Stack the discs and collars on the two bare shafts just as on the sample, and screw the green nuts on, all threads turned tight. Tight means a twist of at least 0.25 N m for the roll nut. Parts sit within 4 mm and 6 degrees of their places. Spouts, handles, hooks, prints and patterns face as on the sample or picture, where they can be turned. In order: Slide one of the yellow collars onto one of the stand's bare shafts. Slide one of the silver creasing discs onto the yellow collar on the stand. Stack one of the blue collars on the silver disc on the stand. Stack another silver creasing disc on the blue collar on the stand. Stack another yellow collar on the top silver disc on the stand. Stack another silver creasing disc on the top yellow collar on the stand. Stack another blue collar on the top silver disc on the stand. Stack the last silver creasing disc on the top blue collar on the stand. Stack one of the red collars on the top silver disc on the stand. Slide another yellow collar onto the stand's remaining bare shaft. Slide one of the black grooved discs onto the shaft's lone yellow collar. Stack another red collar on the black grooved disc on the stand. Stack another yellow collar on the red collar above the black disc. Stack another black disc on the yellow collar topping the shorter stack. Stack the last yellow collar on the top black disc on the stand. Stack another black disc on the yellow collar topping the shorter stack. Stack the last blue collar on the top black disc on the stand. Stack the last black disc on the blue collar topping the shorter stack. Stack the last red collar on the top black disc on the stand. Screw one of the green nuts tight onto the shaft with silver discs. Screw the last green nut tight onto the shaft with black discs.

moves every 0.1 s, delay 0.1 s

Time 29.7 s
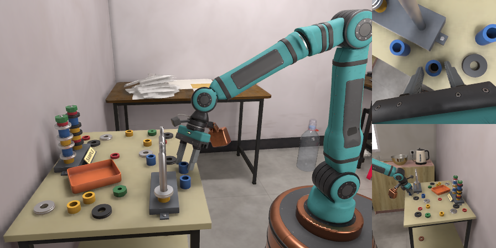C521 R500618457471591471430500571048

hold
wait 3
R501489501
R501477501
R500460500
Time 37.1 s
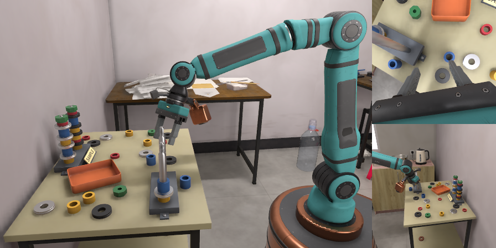C521 R480599468470590470430500571066

R464520543
R469517537500501501500
R477513528
R483509520
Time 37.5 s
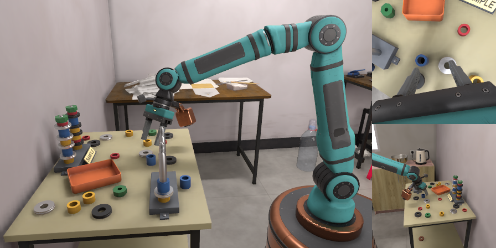C521 R467607483469590469429500571066

R491504512
hold
R499499502
hold
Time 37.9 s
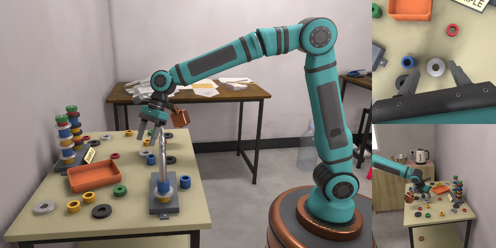C521 R463609488469590469430500571066

hold
hold
hold
R501499499
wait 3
R501509499
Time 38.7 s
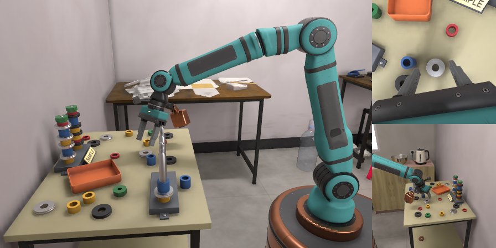C521 R463610488469590470430500571066

R501518499
R501525499
R501525500
R501520500
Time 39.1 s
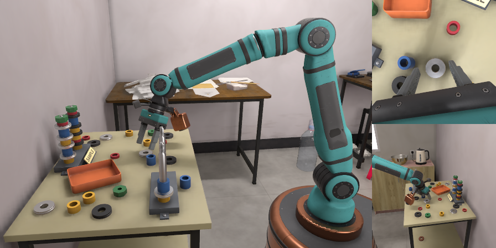C521 R463614488469590469430500571066

R501514500
R501508500
R501504500
hold
